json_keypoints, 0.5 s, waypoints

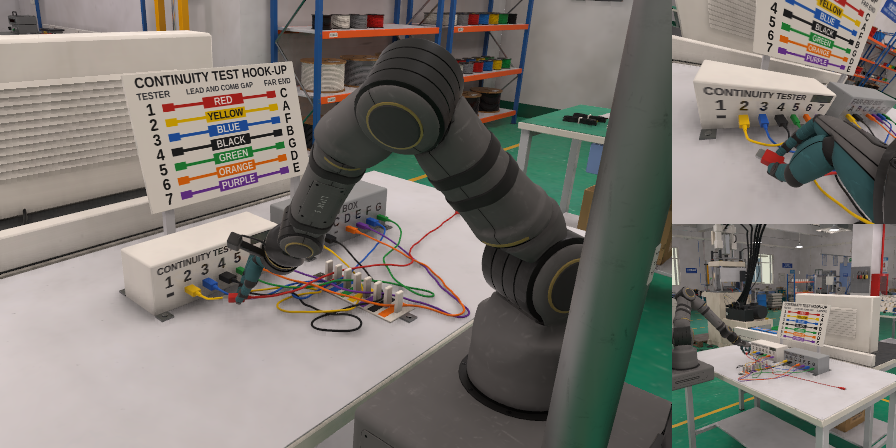R 513 80 50, 32 33 -89, 74 -68 2, 5, tips 13 27 104, 13 50 105, 6 37 53. Base. Camera -179 617 525, 62 -69 -37, -73 -68 3
{"arm": {"points": [474.5, 40.7, 156.9, 504.3, 88.7, 50.3, 522.4, 72.0, 50.7], "thumb": [12.6, 26.7, 103.9], "index": [13.1, 50.4, 105.4], "middle": [5.6, 37.5, 53.0]}, "base": [0.0, 0.0, 0.000]}

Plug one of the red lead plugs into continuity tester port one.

{"arm": {"points": [482.8, 185.9, 162.8, 531.0, 198.3, 53.2, 535.0, 178.8, 54.5], "thumb": [14.8, 44.6, 97.9], "index": [16.2, 31.8, 97.5], "middle": [5.5, 37.5, 53.0]}, "base": [-0.1, 0.2, 0.000]}
